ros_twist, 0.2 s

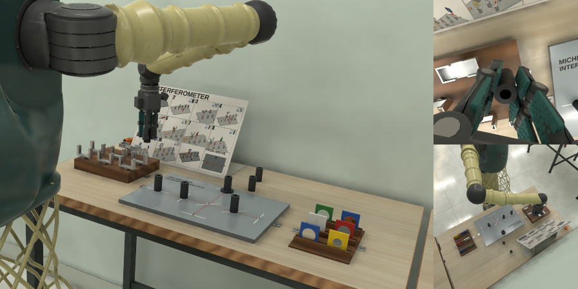R 751 -78 129, 2 0 -100, -66 -75 -1, 21. Base. Camera -799 -733 590, 93 24 -28, 27 -96 9

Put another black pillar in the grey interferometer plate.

twist: {linear: {x: -0.161, y: -0.221, z: 0.002}, angular: {x: 0.00, y: -0.01, z: 1.00}}
gripper: {position: 0.000}
cmd_vel: {linear: {x: 0.000, y: 0.000}, angular: {z: 0.00}}
